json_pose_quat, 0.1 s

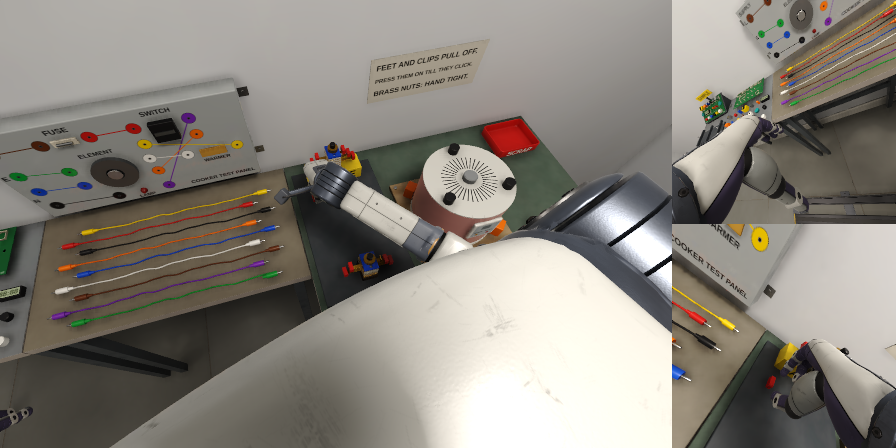R 538 -266 839, 10 -3 -99, 95 -30 10, 14, tips 15 26 124, 15 67 125, 6 44 74, -10 41 66, -21 39 60. L 319 380 932, 0 0 -100, -100 0 0, 96, tips 15 12 123, 21 -106 124, 4 -106 125, -13 -107 122, -28 -104 102. Base. Head -34 60. Camera 106 -37 1526, 41 -28 -87, -56 -83 0
{"right": {"position": [0.538, -0.266, 0.839], "rotation": [0.040, 0.805, 0.591, 0.030], "gripper": 0.014, "thumb": [0.015, 0.026, 0.124], "index": [0.015, 0.067, 0.125], "middle": [0.006, 0.044, 0.074], "ring": [-0.010, 0.041, 0.066], "little": [-0.021, 0.039, 0.060]}, "left": {"position": [0.319, 0.380, 0.932], "rotation": [0.000, 0.707, -0.707, -0.001], "gripper": 0.096, "thumb": [0.015, 0.012, 0.123], "index": [0.021, -0.106, 0.124], "middle": [0.004, -0.106, 0.125], "ring": [-0.013, -0.107, 0.122], "little": [-0.028, -0.104, 0.102]}, "base": [0.000, 0.000, 0.000], "head": [-0.594, 1.052]}

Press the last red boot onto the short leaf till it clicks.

{"right": {"position": [0.549, -0.268, 0.833], "rotation": [0.044, 0.807, 0.587, 0.032], "thumb": [0.015, 0.025, 0.125], "index": [0.015, 0.068, 0.125], "middle": [0.006, 0.044, 0.075], "ring": [-0.010, 0.041, 0.065], "little": [-0.021, 0.039, 0.059]}, "head": [-0.596, 1.050]}
